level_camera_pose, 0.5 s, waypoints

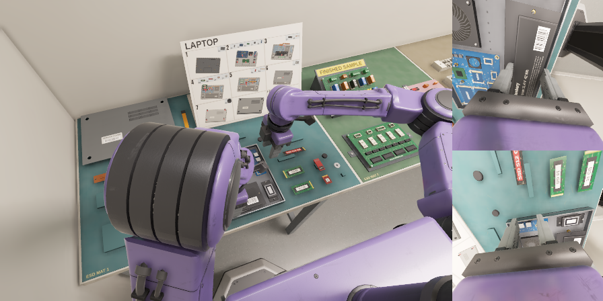R 156 639 420, 0 100 0, 34 0 -94, 37. L 31 671 251, 1 100 -4, 32 -4 -95, 57. Base. Camera 712, 2 84 54, 100 -2 0
R539660355500600500534500406037 L508668313501600496532496405057 B500500500

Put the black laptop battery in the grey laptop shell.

L508670313502600495532495405048
